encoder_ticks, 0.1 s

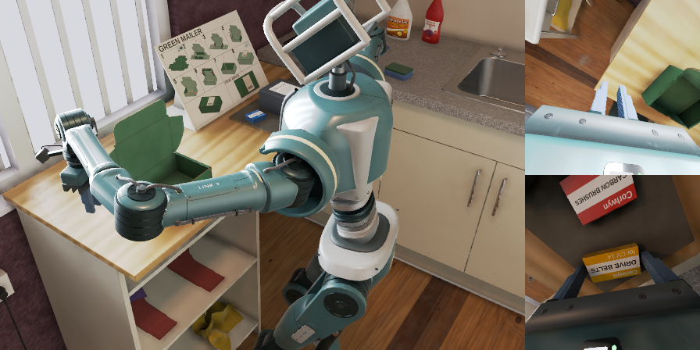R joints 107 89 -121 55 -82 79 -86, 306 -721 925, 0 0 -100, 78 -63 0, 99. L joints 105 56 -97 90 -82 95 -139, 494 323 1060, 0 0 -100, 13 -99 0, 18. Torso joints 417. Base. Camera -248 1047 1832, 33 -74 -59, -92 -40 -1
3266,3060,671,2678,1119,2947,1072,99,3238,2682,946,3070,1117,3130,469,18,417,0,0,2048

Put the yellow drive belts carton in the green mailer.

3266,3060,671,2678,1119,2947,1072,96,3238,2682,946,3070,1117,3130,469,18,417,0,0,2048
